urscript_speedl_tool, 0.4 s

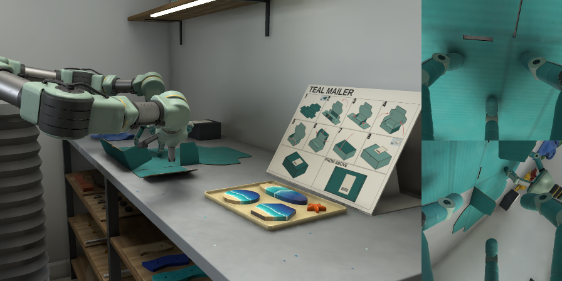R -117 222 1237, -11 47 88, -6 -88 47, 77, tips 0 -47 147, 40 23 146, -40 23 147. L -206 312 1531, -1 100 -1, 48 1 88, 76, tips 0 47 147, 39 -23 147, -40 -23 146. Base. Camera 330, 0 18 98, 100 0 0

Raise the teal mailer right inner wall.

speedl(in_tool([-0.025, -0.127, -0.014, -0.05, 0.00, 0.00]), a=5) # right
rq_move(116) # right
set_thumb([0.000, 0.000, 0.000]) # right
set_index([0.000, 0.000, 0.000]) # right
set_middle([0.000, 0.000, 0.000]) # right
speedl(in_tool([0.000, 0.000, 0.000, 0.00, 0.00, 0.00]), a=5) # left
rq_move(121) # left
set_thumb([0.000, 0.000, 0.000]) # left
set_index([0.003, 0.002, -0.001]) # left
set_middle([0.000, 0.000, 0.000]) # left
set_base([0.000, 0.000, 0.000])
